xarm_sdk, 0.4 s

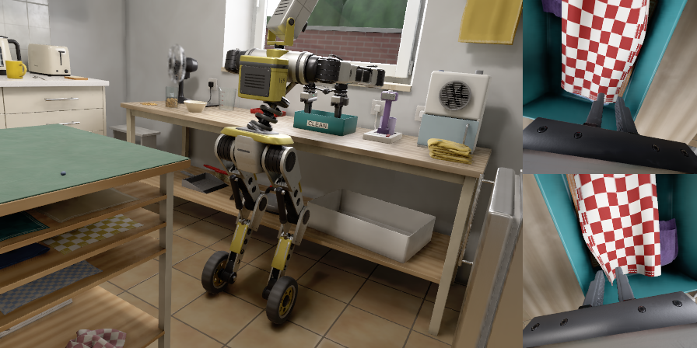R 532 -104 858, 7 0 -100, 100 0 7, 21. L 532 69 858, 7 0 -100, -100 0 -7, 21. Base. Camera -1423 -845 1121, 82 49 -28, 53 -84 8
right.set_servo_cartesian([532.2, -104.0, 858.4, 176.0, 0.0, 90.0])
right.set_gripper_position(160)
left.set_servo_cartesian([531.7, 68.7, 858.0, -175.9, 0.0, -89.8])
left.set_gripper_position(159)
base.move(0.0, 0.0, 0.0)

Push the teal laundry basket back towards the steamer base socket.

right.set_servo_cartesian([533.0, -103.8, 879.3, 177.2, 0.1, 90.0])
right.set_gripper_position(181)
left.set_servo_cartesian([533.1, 68.7, 879.5, -177.3, 0.2, -89.8])
left.set_gripper_position(174)
base.move(-0.2, 0.0, 0.0)
